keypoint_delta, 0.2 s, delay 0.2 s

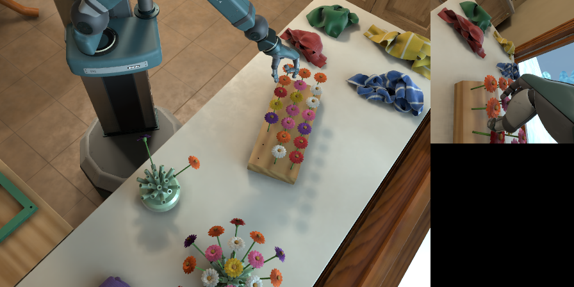R 269 1026 859, 10 94 -32, 95 0 30, 32, tips 15 14 124, 15 79 126, 7 44 74. Base. Camera 1177, 2 87 50, 100 -3 0

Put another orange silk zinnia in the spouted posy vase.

R500509501508500503491500497t500504500i500492500m500500500
